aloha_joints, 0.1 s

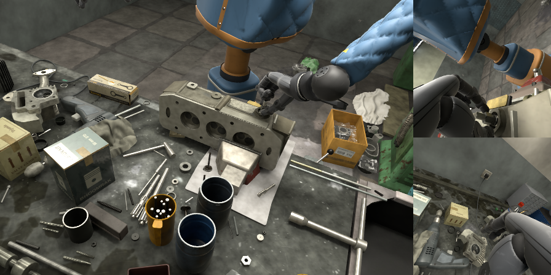R joints 105 0 -105 85 -112 74 -89, 524 79 366, 0 0 -100, 100 0 0, 96, tips 17 -13 122, 29 106 123, 6 107 125, -18 107 121. L joints 73 101 -115 105 -33 59 27, 222 425 181, 32 -31 -90, 35 92 -20, 9, tips 17 -28 124, 25 -65 125, 6 -44 74, -13 -40 66. Torso joints 505. Camera 712 892 647, -42 -61 -68, -87 49 9
[1.266, 1.757, -2.011, 1.832, -0.570, 1.031, 0.473, 0.10, 0.017, -0.028, 0.124, 0.025, -0.065, 0.125, 0.006, -0.044, 0.074, -0.013, -0.040, 0.066, 1.839, 0.006, -1.830, 1.485, -1.963, 1.296, -1.554, 1.00, 0.017, -0.013, 0.122, 0.029, 0.106, 0.123, 0.006, 0.107, 0.125, -0.018, 0.107, 0.121, 0.505]

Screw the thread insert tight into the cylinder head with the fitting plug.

[1.278, 1.907, -2.102, 1.978, -0.412, 0.727, 0.516, 0.10, 0.017, -0.029, 0.123, 0.025, -0.065, 0.125, 0.006, -0.044, 0.074, -0.013, -0.040, 0.066, 1.841, 0.006, -1.830, 1.484, -1.962, 1.297, -1.555, 1.00, 0.017, -0.013, 0.122, 0.029, 0.106, 0.124, 0.006, 0.107, 0.125, -0.018, 0.107, 0.121, 0.505]
